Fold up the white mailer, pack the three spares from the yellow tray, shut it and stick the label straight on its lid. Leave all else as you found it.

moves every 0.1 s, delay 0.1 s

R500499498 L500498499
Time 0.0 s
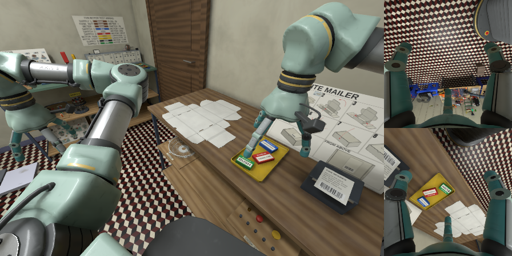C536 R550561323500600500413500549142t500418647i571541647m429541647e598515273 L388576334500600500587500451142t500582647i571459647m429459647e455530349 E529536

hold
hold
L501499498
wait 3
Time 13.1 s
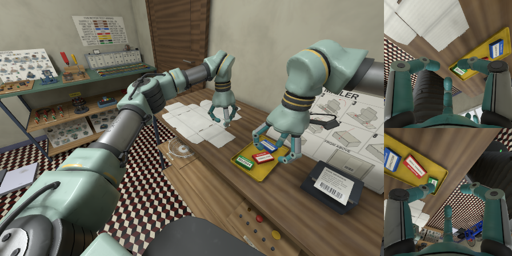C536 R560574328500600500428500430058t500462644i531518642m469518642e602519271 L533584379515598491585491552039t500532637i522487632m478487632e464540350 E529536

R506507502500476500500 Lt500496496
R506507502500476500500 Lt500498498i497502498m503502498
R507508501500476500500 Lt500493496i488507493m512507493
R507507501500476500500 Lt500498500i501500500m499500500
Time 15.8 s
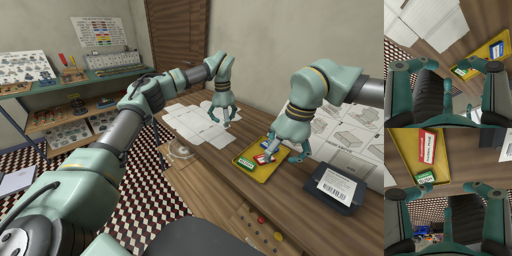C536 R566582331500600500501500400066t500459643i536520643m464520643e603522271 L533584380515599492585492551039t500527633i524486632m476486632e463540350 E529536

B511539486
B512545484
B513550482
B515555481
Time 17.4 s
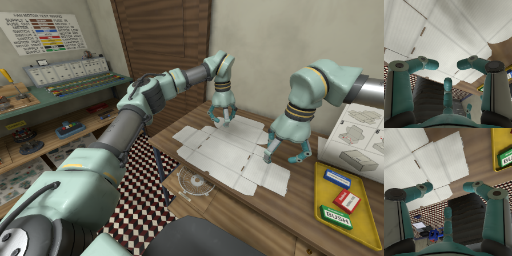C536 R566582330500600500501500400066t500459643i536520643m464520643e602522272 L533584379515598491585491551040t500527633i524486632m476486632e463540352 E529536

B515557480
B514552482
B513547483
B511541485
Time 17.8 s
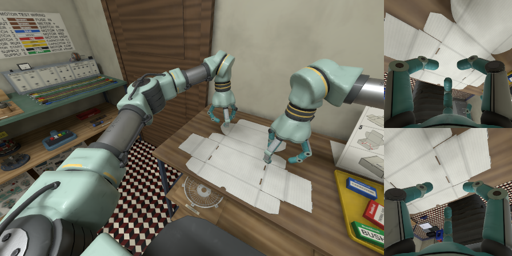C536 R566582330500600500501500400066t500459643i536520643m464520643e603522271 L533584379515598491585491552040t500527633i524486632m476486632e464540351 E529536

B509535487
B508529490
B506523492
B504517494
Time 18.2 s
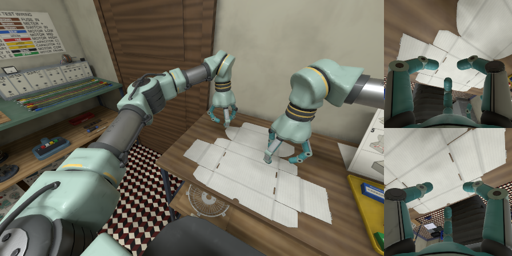C536 R566582330500600500501500400066t500459643i536520643m464520643e604522271 L533584379515598491585491551040t500527633i524486632m476486632e464540350 E529536

B503510496
hold
hold
hold
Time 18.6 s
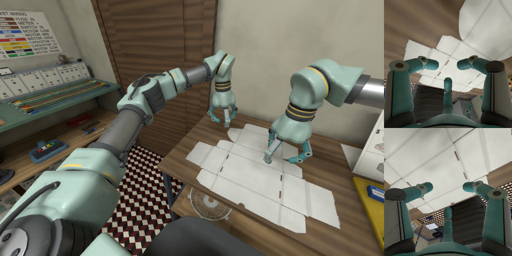C536 R566582330500600500501500400066t500459643i536520643m464520643e605522270 L533584379515598491585491552040t500527633i524486632m476486632e464540349 E529536

hold
hold
hold
hold
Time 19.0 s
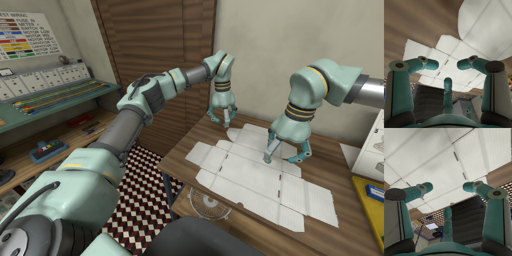C536 R566582330500600500501500400066t500459643i536520643m464520643e604522271 L533584379515598491585491551040t500527633i524486632m476486632e464540350 E529536

hold
E499500
E486503
E458508
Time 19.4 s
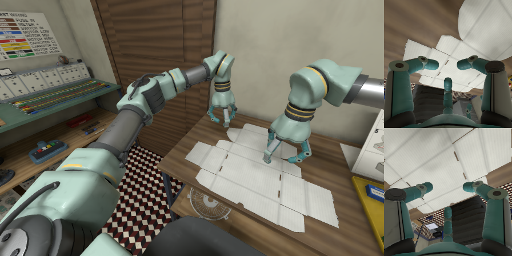C536 R565582331500600500502500400066t500459643i536520643m464520643e603522272 L531584380515598492585491553040t500527633i524486632m476486632e462540349 E528536

E427514
E407518
E407518
E429513
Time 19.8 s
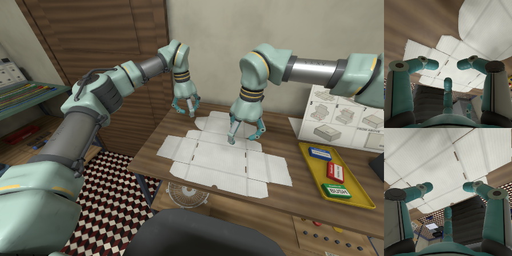C540 R527581349500600500536500407066t500459643i536520643m464520643e584521306 L479583383517598497562491578040t500527633i524486632m476486632e425539332 E509540

hold
hold
hold
hold
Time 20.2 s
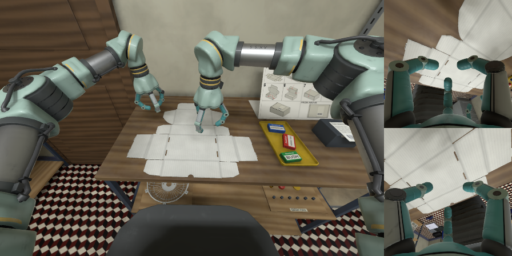C542 R510581352500600500549500413066t500459643i536520643m464520643e572520318 L458583380517598500551491586040t500527633i524486632m476486632e411538321 E501542

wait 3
R499515500 L500515500
R498532501500501500500 L500531502500501500500
R498546501 L499544504500502500500
R498547502500502500500 L500545505
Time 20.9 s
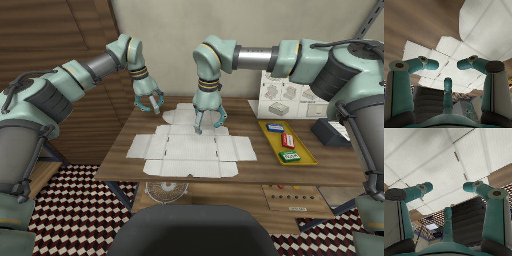C542 R510587353500600500548500412066t500459643i536520643m464520643e572525320 L458589380517598500551491586040t500527633i524486632m476486632e411543321 E501542

R498534501 L500533503
hold
R500505498
hold
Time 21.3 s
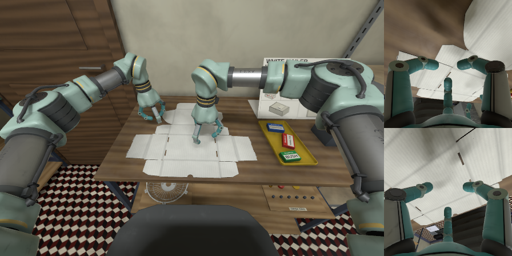C542 R509597353500600500547500412066t500459643i536520643m464520643e572531321 L458599381517598499552491585040t500527633i524486632m476486632e411548321 E501542

hold
hold
R497519499500500501500 L497517497
R495538498500499501500 L494532495
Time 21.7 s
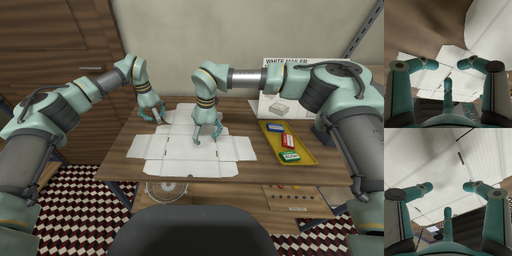C542 R509598353500600500547500412066t500459643i536520643m464520643e572531321 L458599382517598499552491585040t500527633i524486632m476486632e411548322 E501542

R495544497 L494532495
R497535498 L497519497
R499524498
R500517498
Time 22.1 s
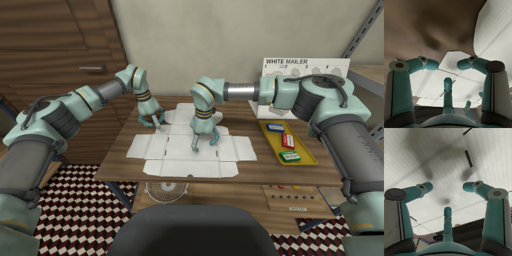C542 R508610353500600500548500412066t500459643i536520643m464520643e571539323 L456608381517598499552491585040t500527633i524486632m476486632e409554320 E501542

R501510498
R501510498i500500501m500500501 L500499499
hold
Ri499501502
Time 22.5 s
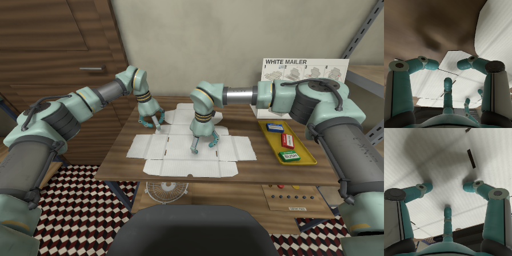C541 R508612354499600501547501412066t500459643i536520642m465520642e571541324 L456609381517598500552491585040t500527633i524486632m476486632e409554321 E501542

Rm500501502
hold
Rt500500501i499501503
Rm500500503
L500499500
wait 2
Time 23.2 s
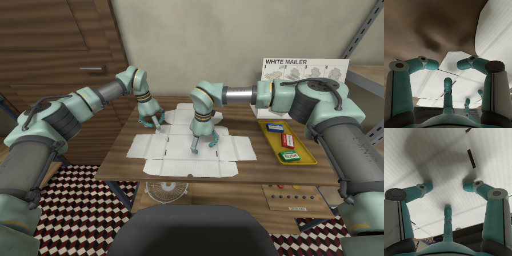C541 R507612354500600500548500412066t500459643i536520643m465520643e570540324 L456609381517598500552491585040t500527633i524486632m476486632e409554321 E501542

Rm499501502
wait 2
R501513499 L500510500
R500515499i499502502m498501502 L500520501500499500500
L502520501
L505513501
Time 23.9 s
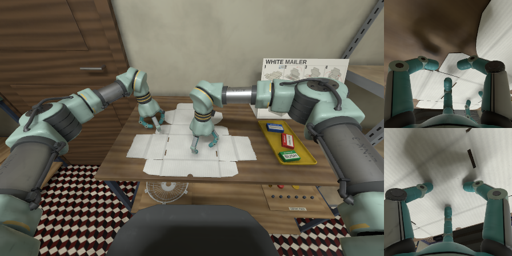C541 R507612354500600500547500412066t500459643i536520643m465521643e570540324 L456611381517598500552491585040t500527633i524486632m476486632e409556322 E501542

Ri498501502 L511504500
Rt500499500 L515500499
Rm497500502 L513494499500500496500
L507488500500500492500
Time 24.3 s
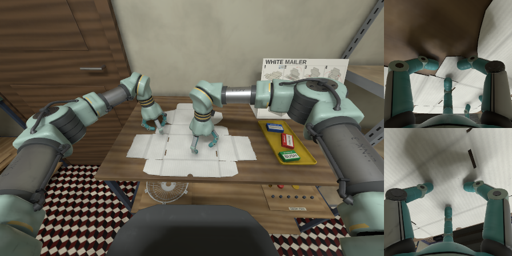C541 R507612354500600500548500412066t500460643i536521643m465521643e570540324 L459614382518598500551491585039t500527633i524486632m476486632e411558323 E501542

Rt500499500 L503482500499500485500
L503479500499500481500
L504478500499500477500i497502499
R501515499t500498500i497500502m496499502 L506478500500500477500i495503499
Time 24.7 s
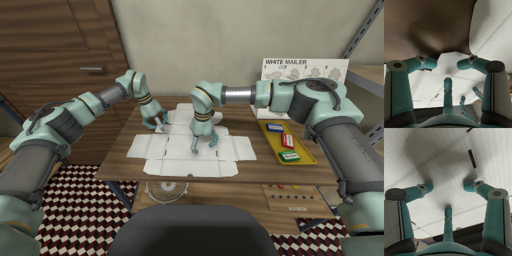C541 R507612354500600500548500412066t500460643i536521643m465521643e570540324 L461609382533594499549484586042t500527633i528484634m476486632e407559321 E501542

L509479500500500478500
L512481499500500482500i493504498
L517484499500501488500i493505498
Rt500499500m495499502 L521488499499501493500i493505498
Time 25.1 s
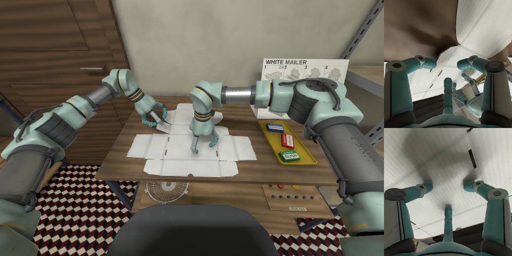C541 R508612355500600500548500412067t500459643i536521643m465521643e570540325 L463601382554584499544473586041t500528633i525485632m476486632e404562319 E501542

Ri496499502 L528496499i496503500
L534503499
Rt500500501 L538508499i503499504e522512507
Rt500501500 L539513499i508496507
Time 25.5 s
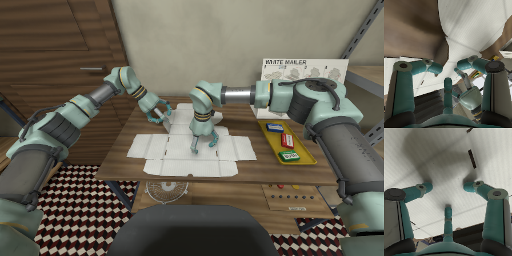C541 R507612355500600500548500412067t500458643i536521643m465521643e569541325 L471599382557582498543471585033t500528633i516491627m476486632e408563321 E501542

L536514499500500502500i507497505
R501515498t500501500m495498502 L531518499500500504500i505497503
Rm495498503 L524522499501500505500i504498502
Ri497498502 L517523499
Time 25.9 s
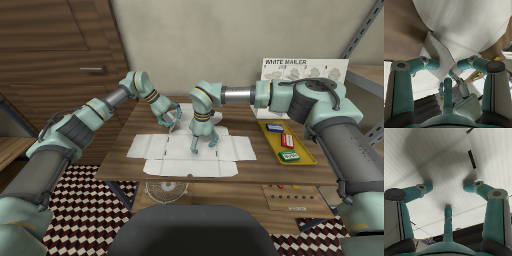C541 R507612354500600500548500412067t500459643i535521643m464521643e569540324 L483605381555584498544473585039t500528633i524487633m476486632e415566323 E501542

Rt500501500 L510518500i503498501
L504511500500500501500
Rt500502500 Li501499500
L500502500
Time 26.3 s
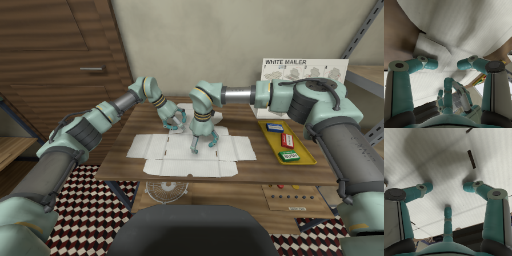C541 R507612354500600500548500412066t500459643i536520643m465520643e569541325 L486609381553585499545473585040t500528633i525486633m476486632e417567324 E501542

L494483500499500504500
L486461499500500508500
L473447498500500513500
L463448491501500516500i500500499
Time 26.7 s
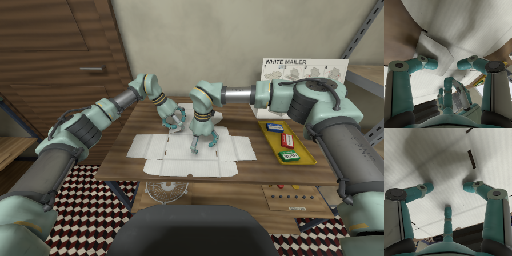C541 R507612354500600500548500412065t500460643i535521643m464521643e569540324 L483603381547588499547476585041t500528633i526485634m476486632e416559324 E501542

L461462475500500515500i499501499
L464477458500500512500
L470490445500500509500i499501500
L474496438500500507500
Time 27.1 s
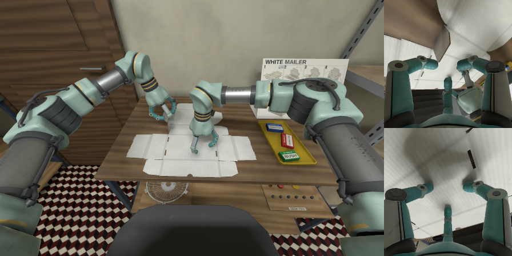C541 R507612354500600500548500412065t500460643i535521643m464521643e569540324 L470591372533594500550483585040t500528633i525486633m476486632e404550320 E501542

L477499435499500506500e456506476
Ri498499502 L478501434499500505500
Rt500500501 L478502434499500505500
L478504435499500505500
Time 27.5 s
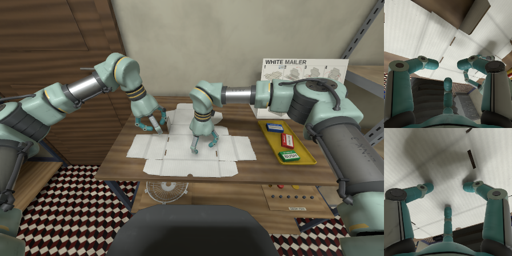C541 R507612354500600500548500412065t500460643i535521643m464521643e569541325 L462591351526597500550486585040t500528633i525486633m476486632e390552311 E501542

L480514440499500505500
Rt500499500m495498503 L483527449499500505500
Ri498499503 L488544466499500505500
L493554482499501504500
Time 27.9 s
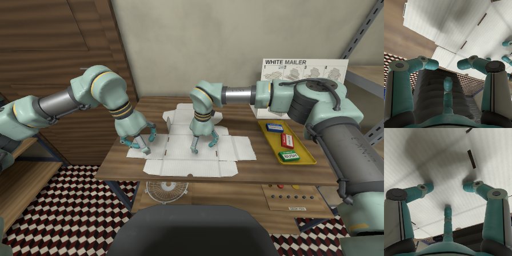C541 R507612355500600500548500412065t500460643i536521643m465521643e570541325 L456596333520598500551489585040t500528633i524486633m476486632e381556304 E501542

L497543493499501503500
L500524498
Rt500499500i498499502m494499503
L501502500
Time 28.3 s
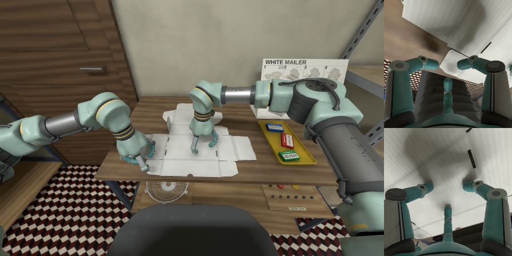C541 R507612354500600500548499412065t500460643i536520643m465520643e569540325 L454609330517598500552491585040t500528633i525486633m476486632e380561303 E501542

hold
Rt500499500
hold
hold
L500500501
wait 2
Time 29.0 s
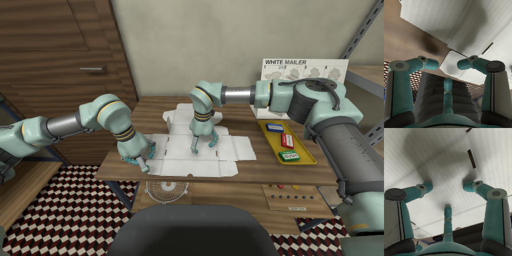C541 R507612355500600500548499412066t500459643i536520643m465520643e569541325 L454610330517599499552491585040t500528633i525486633m476486632e380561303 E501542

Rm493499502
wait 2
Ri498499501 L500509501500499500500
L501517502
L502517501
L505510501
